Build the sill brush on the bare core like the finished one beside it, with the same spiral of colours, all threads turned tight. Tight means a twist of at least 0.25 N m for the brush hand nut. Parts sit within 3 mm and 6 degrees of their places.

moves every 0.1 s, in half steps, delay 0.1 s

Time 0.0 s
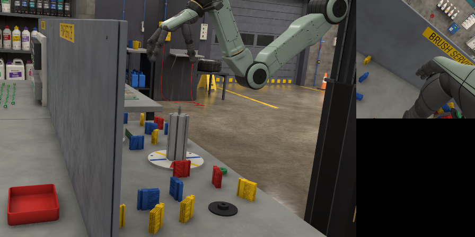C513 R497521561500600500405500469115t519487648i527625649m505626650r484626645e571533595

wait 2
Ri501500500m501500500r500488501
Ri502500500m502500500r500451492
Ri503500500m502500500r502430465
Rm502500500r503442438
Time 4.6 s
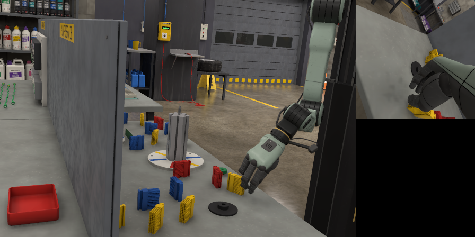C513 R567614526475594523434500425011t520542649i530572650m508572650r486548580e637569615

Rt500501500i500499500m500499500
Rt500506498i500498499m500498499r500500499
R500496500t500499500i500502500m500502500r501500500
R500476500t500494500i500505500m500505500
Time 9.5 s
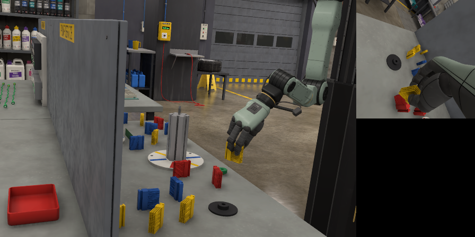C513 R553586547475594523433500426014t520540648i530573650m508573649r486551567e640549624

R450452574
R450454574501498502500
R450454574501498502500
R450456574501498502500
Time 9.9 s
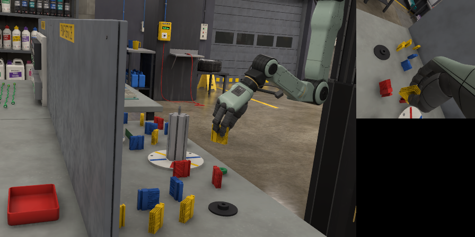C513 R542576564474594522434499424014t520540648i530573650m508573649r486551567e639549624

R448456576
R448456576500498500500
R450458574
R451464570
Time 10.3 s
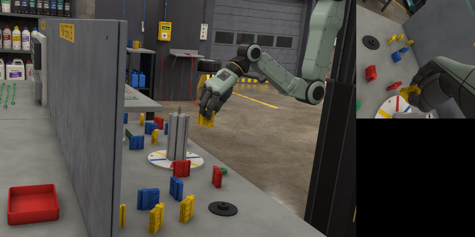C513 R532568578474594521436499423014t520540648i530573650m508573649r486551567e635548623

R456470564501500502500
R467486548
R480502529
R490506513
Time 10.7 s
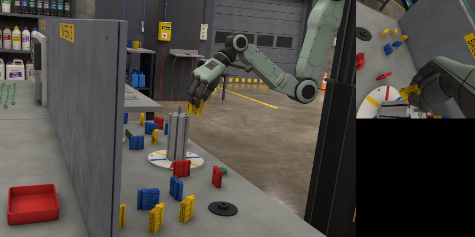C513 R523562592473594520436498423014t520540648i530573650m508573649r486551567e628547623

hold
hold
hold
R503504500503494500500
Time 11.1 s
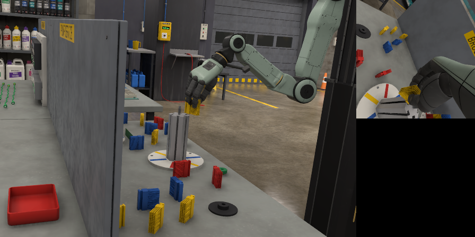C513 R522562594473594521436499423014t520540648i530573650m508573649r486551567e627547623

R503508500504488502500
R500510500
R500510500500498500500
R500508500
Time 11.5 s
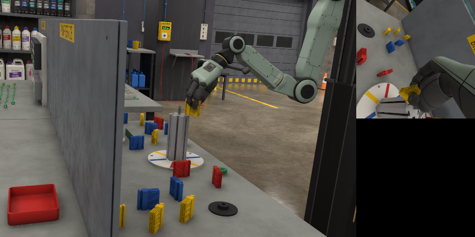C513 R522564594471593521440500420014t520540648i530573650m508573649r486551567e628547623

R500508500
R500508500
R500508500
R500508500
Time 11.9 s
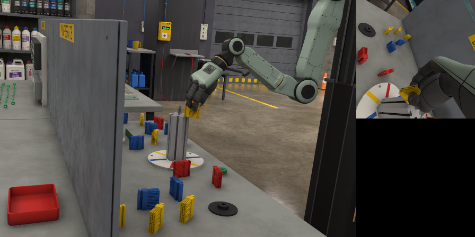C513 R522566594471594521440500420014t520540648i530573650m508573649r486551567e629548624

R500508500
hold
hold
R502500499
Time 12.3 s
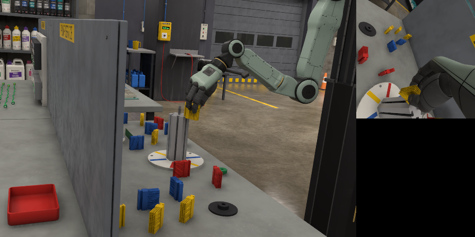C513 R522567594471594521440500420014t520540648i530573650m508573649r486551567e629548624

hold
hold
hold
R500516500
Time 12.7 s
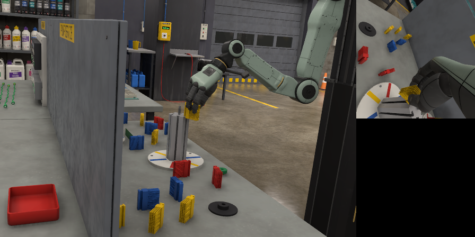C513 R522568594471594521440500420014t520540648i530573650m508573649r486551567e629548624

R500536500
R500550500
R502558499
R503574500
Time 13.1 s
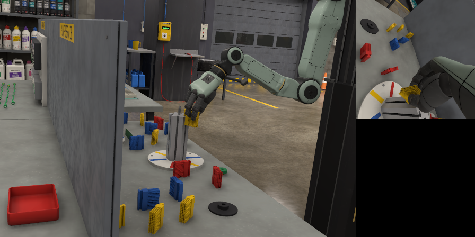C513 R521578594472594521440500420014t519540648i530573650m508573649r486551567e633548624

R503586500500498500500
R502590499
R502588499
R502582499
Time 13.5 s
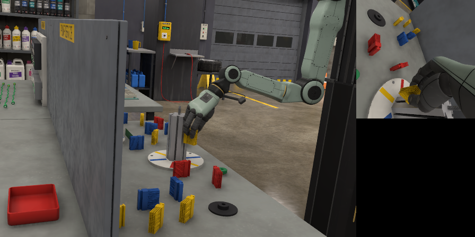C513 R521597594472594521441500419013t519540648i530573650m508573650r486551567e636548625

R503572500
R503554500
R503538500
R502524499
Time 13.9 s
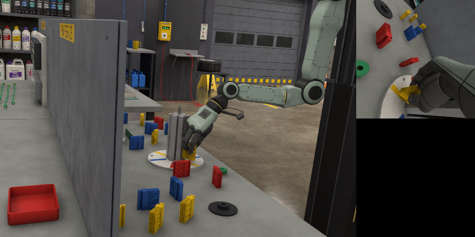C513 R521609594471594521441500419013t519540648i530573650m508573650r486551567e636548625

R502514499
hold
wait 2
Rt501509498i499495499m500495499
Rt501500500i500499500m500499500
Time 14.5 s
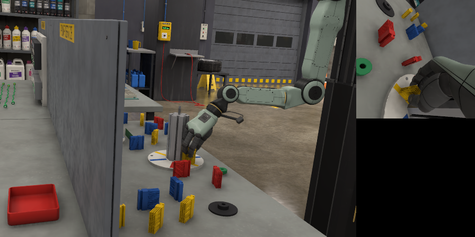C513 R521611594471594521441500419014t519540648i530573650m508573650r486551567e636548625

Rt500499500i500501500m500501500
hold
Rt500500499i500501500m500501500
Ri500501500m500501500
Ri500501500
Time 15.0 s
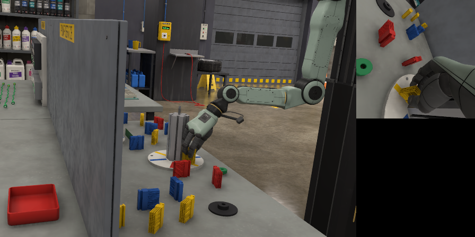C513 R522611594471594521441500419018t519538648i530575650m508575650r486551567e636548625

Rt501500500m500501499
R500488500t500497500i500503499m500503499
R500466500t500493501i500506500m500507500r500498505
R511454488500506500500r500499506
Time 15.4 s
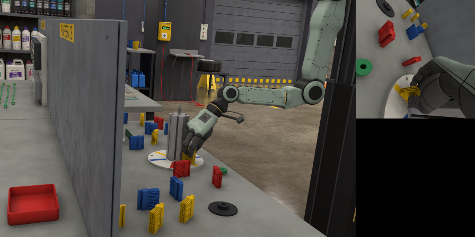C513 R522609594471594521441500419022t519536648i530577649m508577649r486551568e637548625

R532458466500514500500r500499506
R544468449500522500500t500498500r500499507
R542478440500528500500
R535484438499530498500r500499504
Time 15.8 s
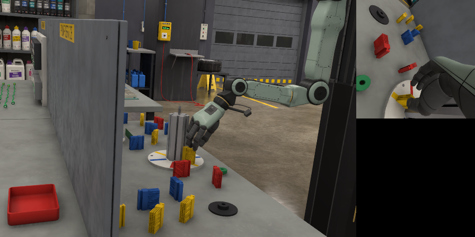C513 R529601586474593524431500427032t519531648i530581650m508582650r486549577e642549626

R529488438499532498500
R527488435500534500500r500500501
R526490430500534500500
R523492427499534498500
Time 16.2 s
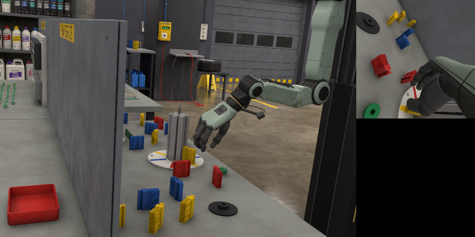C513 R536598572481593530415500447032t519531648i530581650m508582650r486548579e639548624

R522496426499534498500
R520498427499532498500
R520504430499530498500
R518512436499526498500
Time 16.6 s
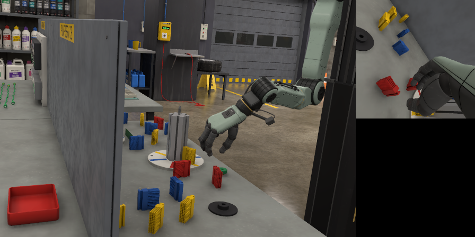C513 R541597556489594533405500470032t519531648i530581650m508582650r486549579e631547613

R513520456500516500500
R508524478500508500500
R503516495
R500504500
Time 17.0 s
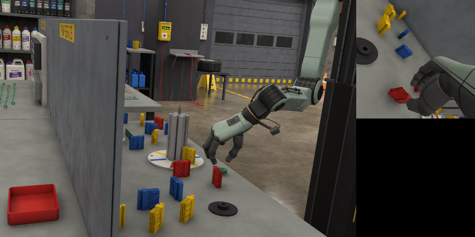C513 R544601548493594535402500481032t519530648i530581650m508582650r486549579e628546607

hold
hold
R499516498
R496534498
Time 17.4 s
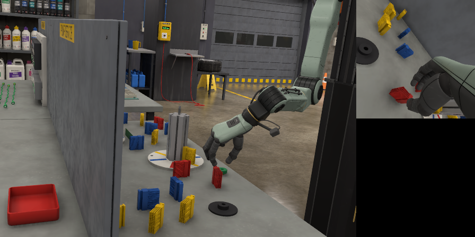C513 R544601548493594534402500481032t519531648i530581650m508582650r486549579e628546607

R497542500
R497542500497500500500t500501500i500499500m500498500
R500538500t500504500i500495500m500495500
R500528500t500508500i500492500m500491500
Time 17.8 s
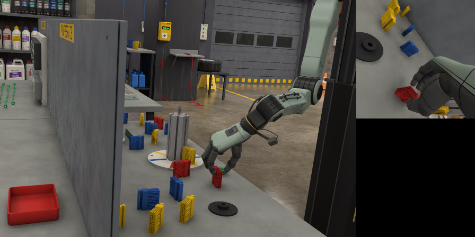C513 R543610548494594534402500481032t519531648i530581650m508582650r486549579e628546607

R500514500t500510500i500490500m500490500
Rt500510500i500495500m500495500
Rt500498500m500499500
R501502502t501505498i500497499m500496498r500500499
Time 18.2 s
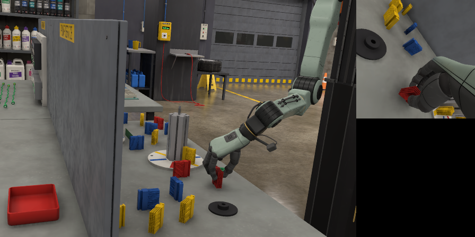C513 R543614548493594533402500481016t519538649i531573650m508573651r486549579e627546607

Rt502512496i499493498m499492497r500500496
Rt502519494i499491497m499491496
R500496500r500500496
R497478503t502518494i499490497m500491496r500500497
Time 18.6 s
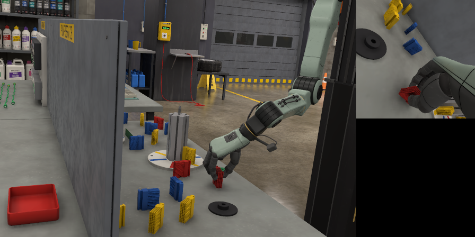C513 R543614548494594533402500481014t519539648i531572650m508572650r486549576e628546607

R492456506r500500497
R478436520500506500500r500501497
R465426536500510500500
R456424544500512500500r500501497
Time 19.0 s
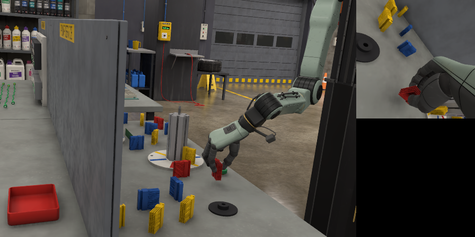C513 R540603551494594533401500483013t519539648i531572650m508572650r486549572e627546608

R453426546503514500500
R451426547503514500500r500501497
R451428547501514502500
R452428549501516502500
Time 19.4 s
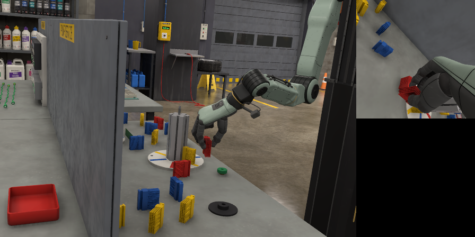C513 R530587561498594533400500493013t519539648i531572650m508572650r486550568e622545607

R452428549500516500500
R451430550500514500500
R446432551501514502500
R445436553503514500500
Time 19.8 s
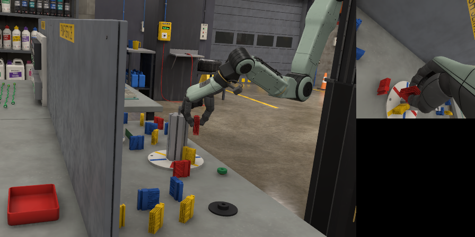C513 R519571572501594533400499505013t519539648i531572650m508572650r486551568e613542605

R446442554503514500500
R448462553501512502500
R452484549501510502500
R470508532500506500500
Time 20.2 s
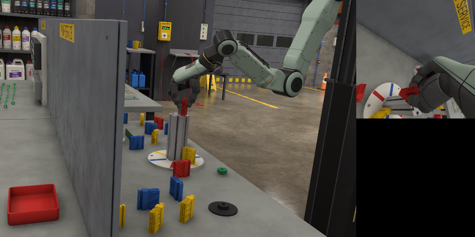C513 R507561584504594533401499514013t519539648i531572650m508572650r486551568e603538605

R487526513
R497522503501500502500
R500508500
hold
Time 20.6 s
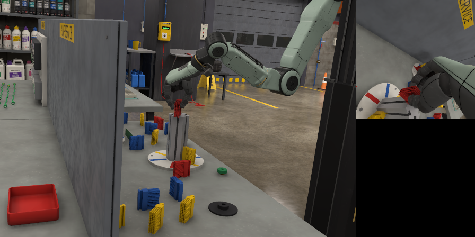C513 R504564587505594533401499516013t519539648i531572650m508572650r486551568e603539605

hold
R500500497500498500500
R500500497500496500500
R500504497
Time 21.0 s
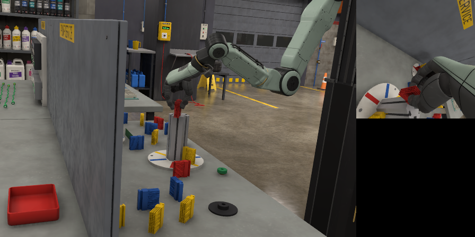C513 R504564587504594533401499515013t519539648i531572650m508572650r486551568e604539606

R500508500
R500508500
R500508500
R500508500
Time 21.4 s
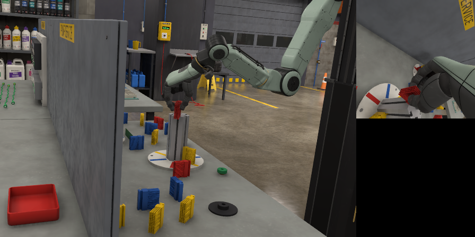C513 R504566587504594533401499514013t519539648i531572650m508572650r486551568e604539606

R500508500
R500506500
hold
hold
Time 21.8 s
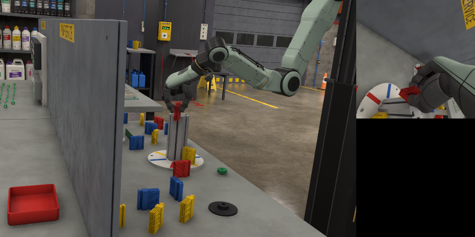C513 R504568587504594533401499515013t519539648i531572650m508572650r486551568e605539606

hold
R500516500
R500534500
R502550499
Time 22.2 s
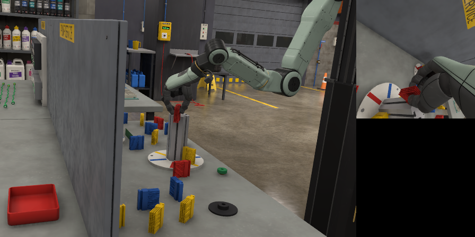C513 R504570587504594534401499514013t519539648i531572650m508572650r486551568e605539606

R500558500t503518494i498490496r500501499
R500574500
R502586499
R502590499
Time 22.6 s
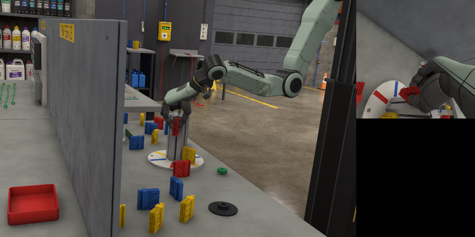C513 R504587587504594534401499515013t520539648i531571650m508572650r486552567e608541608

R500588500
R500580500
R502568499
R502550499
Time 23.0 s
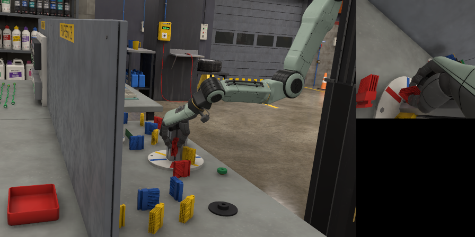C513 R504605587504594534401499515013t520539648i531572650m508572650r486552567e608541608

R500536500
R500522500
R500512500
hold
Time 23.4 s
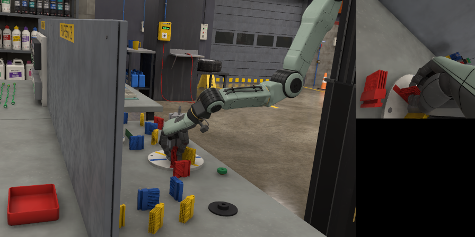C513 R504611587504594534401499514013t519539648i531572650m508572650r486552567e607541608

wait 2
Rt501509498i499495499m500495499
Rt499500500i500499500m500499500
Rt500499500i500501500m500501500
hold
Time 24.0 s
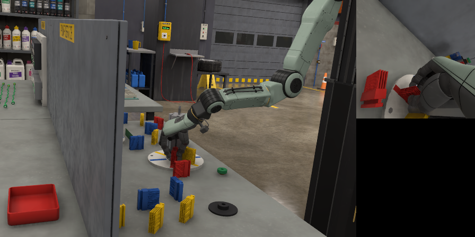C513 R504611587504594533401499514017t519537648i531573650m509573650r486552567e607541608

Rt500500499i500501500m500501500
Rt500499500i500501500m500501500
Ri500502500m500502500
Rm500501499
R500486500t501497500i500504500m500504500r500499502
R500460500t501494500i500507500m500507500r500498507
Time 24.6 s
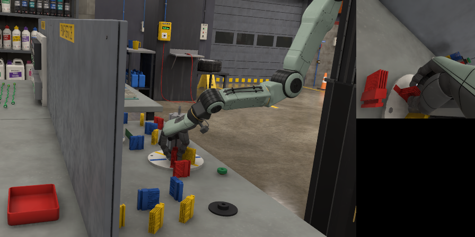C513 R504610587504594533401499515021t519535648i531576650m509576650r486551567e608541608

R486448483t500495500r500497508
R461454455497504500500r500498508
R432466455494508499500r500499506
R408480482491510502500
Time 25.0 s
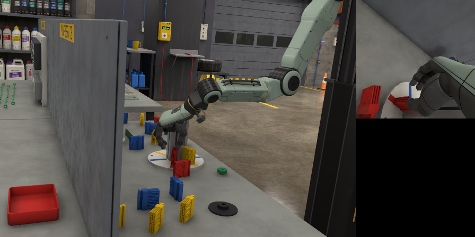C513 R496600580504595531402499517032t519530648i531582650m509582650r486548577e599536602

R404490524488514502500
R417492560487516503500r500500501
R440494585485516504500
R465496603485516507500
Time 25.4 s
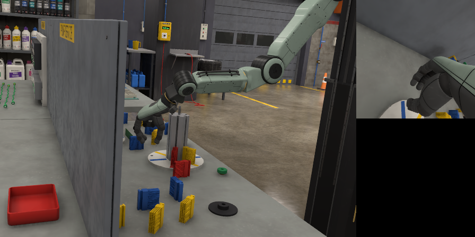C513 R478598590506597522404500529032t519530648i531582650m509582650r486548579e584527604

R487498611485516507500
R503498611487516506500
R510498611488516507500
R515498611489516506500
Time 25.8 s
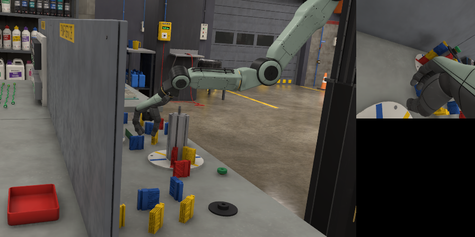C513 R477598614504599510408499540032t519530648i531582650m509582650r486548580e589533616

R521498612488518504500
R524496609488518507500
R527498607488516507500
R530498607489516506500
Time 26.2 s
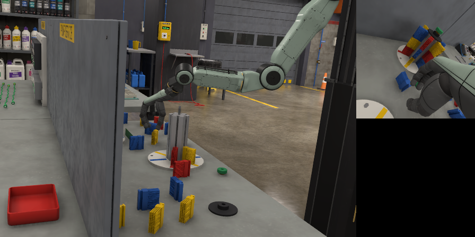C513 R482597638500600500414500552032t519530648i531582650m509582650r486548580e597538626

R530498607491516508500
R529498605491516508500
R532498606489518506500
R532498606489518509500
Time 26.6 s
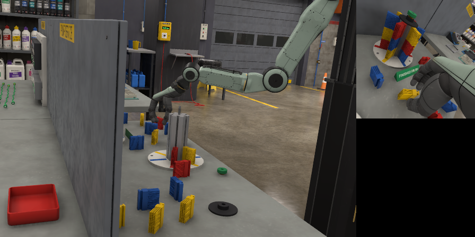C513 R488597658494600493421500561032t519530648i531582650m509582650r486548580e602540632

R532502606490516510500
R532500606492516509500
R532502606492516509500
R533504604492516509500
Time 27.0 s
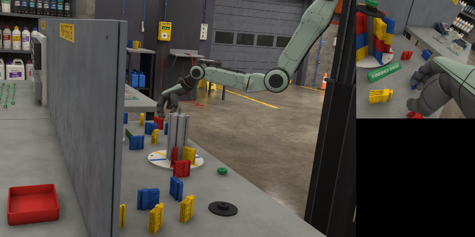C513 R494597681486598486429500570032t519530648i531582650m509582650r486548580e607541639

R531506601493514508500
R528508595495512507500
R523514576
R515520550
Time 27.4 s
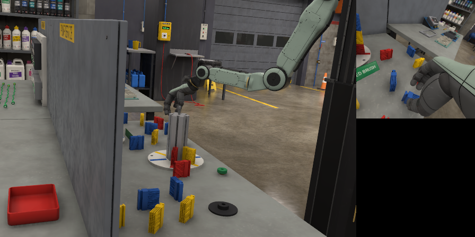C513 R500599703479596482436500577032t519530648i531582650m509582650r486548580e608541647

R507520525500502500500
R503510510
hold
hold
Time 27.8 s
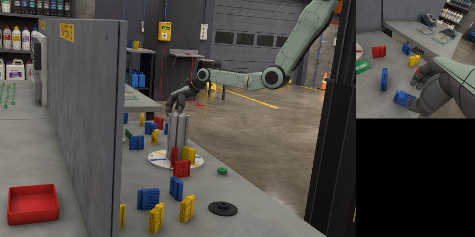C513 R502602708479596482437500577032t519530648i531582650m509582650r486548580e608540650

hold
R499516498500494500500
R499534496500490500500
R500542497500492500500
R500542500500496500500t500501500i499498500m500498500
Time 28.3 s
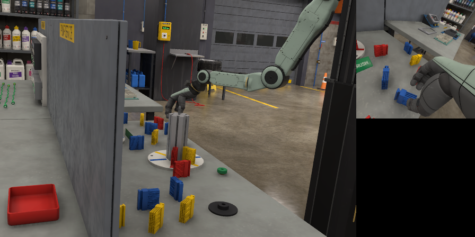C513 R502606708480596481433500574032t519530648i531582650m509582650r486548580e607539651

R500538500t500504500i499494500m500494500
R502528499t500508500i500491500m500491500
R502514499t500510501i500490500m500490500
Rt500510501i500494500m499494500
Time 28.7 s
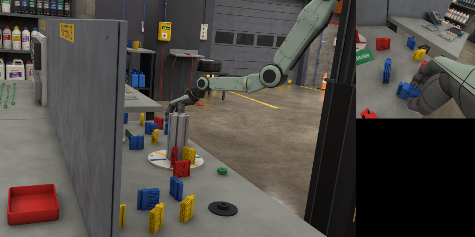C513 R502613708480596481432501573023t519534648i531576650m509576650r486548580e606538652

Rt500499500i500499500m499499500
Rt501506497i499496498m499496498r500500499
Rt501513495i499492497m500493496r500500496
Rt502518494i499491497m500492496
